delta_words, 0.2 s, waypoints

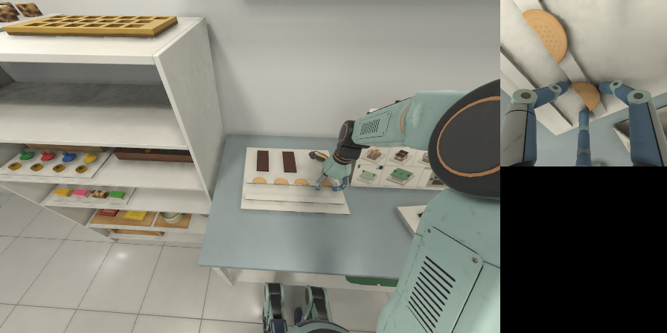R 302 554 375, -1 100 0, 89 0 45, 55, tips 0 -36 146, 31 18 147, -30 18 146. Base. Camera 1400, 0 76 64, 100 0 0

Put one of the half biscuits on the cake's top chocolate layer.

R right 0 close 2t500502500i498499500m502499500 B500500500
